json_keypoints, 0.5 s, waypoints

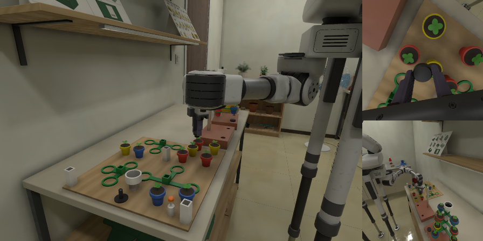R 592 -59 113, 1 0 -100, -71 70 0, 33. Base. Camera 329 758 434, 37 -88 -30, -92 -39 1
{"arm": {"points": [591.4, -59.0, 232.9, 611.0, -77.9, 113.1, 573.1, -40.3, 112.8]}, "base": [0.0, 0.0, 0.000]}

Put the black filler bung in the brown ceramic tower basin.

{"arm": {"points": [526.3, -164.0, 224.5, 543.0, -180.7, 104.6, 510.3, -148.3, 104.4]}, "base": [-0.2, -0.2, 0.000]}
